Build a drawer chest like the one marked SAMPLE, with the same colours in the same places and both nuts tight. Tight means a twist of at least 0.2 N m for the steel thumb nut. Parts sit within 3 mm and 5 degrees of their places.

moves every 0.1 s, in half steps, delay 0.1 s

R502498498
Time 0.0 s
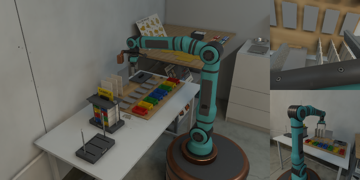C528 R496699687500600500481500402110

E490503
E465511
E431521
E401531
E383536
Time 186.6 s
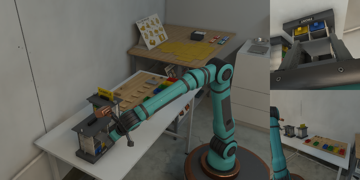C528 R465718514453582534441500419058

R486500508
R490498503
R491496502
R490496507
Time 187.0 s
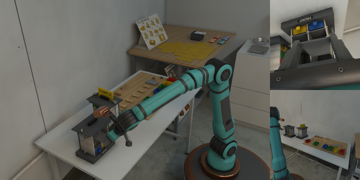C528 R463719515454582534441500419058

R492496509
hold
hold
R503496500
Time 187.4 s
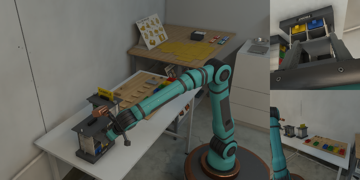C528 R461719516454582534441500419058

hold
R501496502
R497496510500494500500
R491498522500488500500
R479500532500486500500
R464502539500490500500
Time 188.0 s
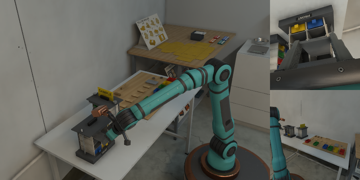C528 R460719518452582532444500417058

R447506542
R436508545
R445510540
R460512530
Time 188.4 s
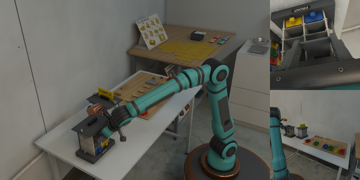C528 R451720525452582531447500415058

R478506518
R491502508500500500510
R499498503500500500508
hold
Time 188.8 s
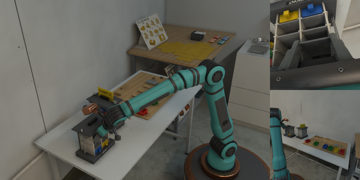C528 R447722527452582531447500415068

R503498501
hold
hold
R513500494
R525502487
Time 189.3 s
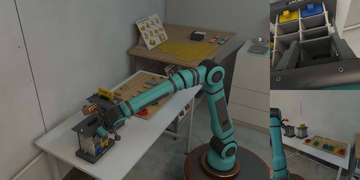C528 R447722527452582531447500415066

R533502481
R534502483
R524500490
hold
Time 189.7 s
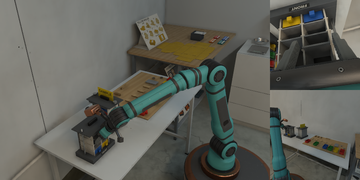C528 R452723524452582531447501415066

hold
hold
R503496501500500500462
hold
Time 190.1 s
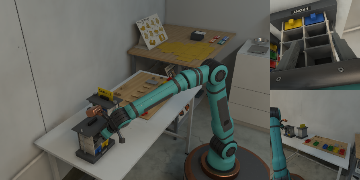C528 R453723524452582531447501415064

hold
hold
R501498502
hold
R494498506
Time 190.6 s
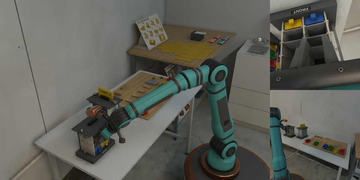C528 R453723524452582531447501415028

R484496512
R474496519
R469496522
R473496521
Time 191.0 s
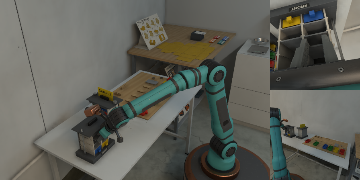C528 R449723526452582531447501415028

hold
hold
R501498502
hold
hold
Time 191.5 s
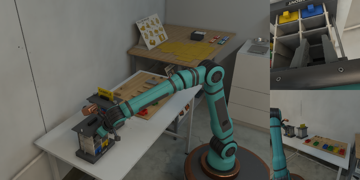C528 R446723528452582531447501415028

R516496495
R528496492
R546498506
R558500532
